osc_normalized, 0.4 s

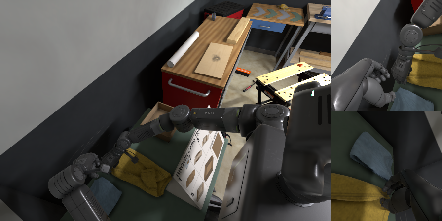R 598 48 826, 22 2 -98, 30 95 9, 14, tips 15 33 125, 21 62 125, 4 62 125, -13 61 122, -27 63 110. L 564 113 1013, 0 0 -100, -69 73 0, 35, tips 15 -22 125, 21 -72 125, 4 -72 125, -12 -73 122, -28 -75 109. Base. Camera 170 188 1689, 31 -57 -76, -89 -46 -2

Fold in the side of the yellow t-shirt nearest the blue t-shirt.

[0.003, -0.008, -0.003, 0.012, -0.013, -0.013, 0.86, -0.002, 0.002, 0.002, 0.000, -0.011, 0.003, 0.000, -0.018, -0.007, 0.006, 0.004, 0.000, 0.000, -0.004, 0.000, 0.000, 0.000, 0.000, 0.000, 0.000, 0.000, 0.27, 0.000, 0.000, 0.000, 0.000, 0.000, 0.000, 0.000, 0.000, 0.000, 0.000, 0.000, 0.000, 0.000, 0.000, 0.000, 0.000, 0.000, 0.000]
